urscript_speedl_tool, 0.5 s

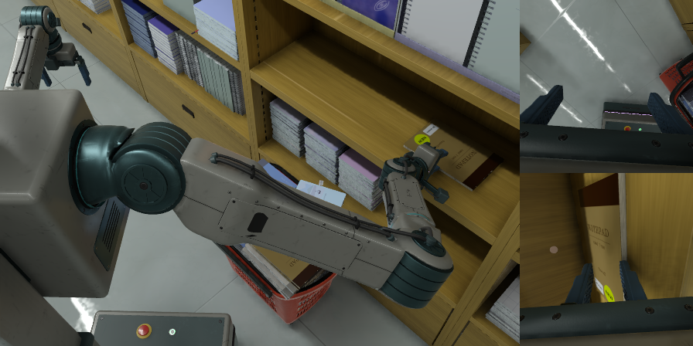R 377 970 784, 65 47 59, -35 88 -31, 34. L -629 927 1109, 0 100 0, 100 0 -5, 110. Camera 1373, -5 78 62, 100 7 0

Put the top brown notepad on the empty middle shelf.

speedl(in_tool([-0.001, 0.020, -0.050, 0.00, 0.00, 0.00]), a=5) # right
rq_move(177) # right
speedl(in_tool([0.000, 0.000, 0.000, 0.00, 0.00, 0.00]), a=5) # left
rq_move(0) # left
